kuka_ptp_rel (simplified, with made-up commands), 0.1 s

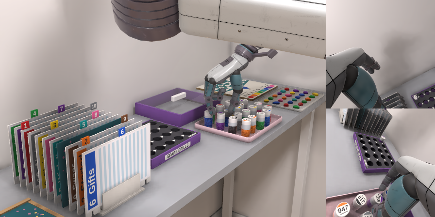R joints 102 63 -85 101 88 -45 -12, 741 -278 873, 0 0 -100, 68 73 0, 23, tips 21 28 153, 22 87 155, 9 54 93. L joints 122 24 -55 85 58 -105 47, 831 66 1325, 0 0 -100, -100 0 0, 119, tips 22 14 152, 30 -130 154, 6 -130 154. Torso joints 428. Camera 145 890 1325, 54 -78 -33, -82 -57 0

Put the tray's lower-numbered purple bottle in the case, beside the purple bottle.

R: PTP_REL {A1 -0.39, A2 -0.02, A3 -0.05, A4 -0.06, A5 -0.23, A6 0.37, A7 -0.05}
R: GRIP(17.2)
R: SET_index({index_x 0.3, index_y -1.7, index_z 0.0})
L: PTP_REL {A1 0.01, A2 0.03, A3 0.02, A4 0.08, A5 0.02, A6 -0.04, A7 0.04}
